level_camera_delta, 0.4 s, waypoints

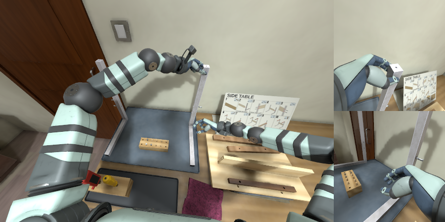R 167 540 344, -71 68 -14, -34 -16 93, 16, tips 12 25 105, 20 54 105, 5 54 105, -8 34 55. L 169 255 476, 88 47 -10, -12 1 -99, 19, tips 13 -22 104, 19 -54 106, 5 -54 105, -8 -36 47. Base. Head 6 48. Camera 700, 0 74 67, 100 0 0

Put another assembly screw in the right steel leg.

R386511482513486466502t500499500i500501500m500501500r500500500 L500501500500500500485t508452469i496527487m499523487r500500500 B500500500
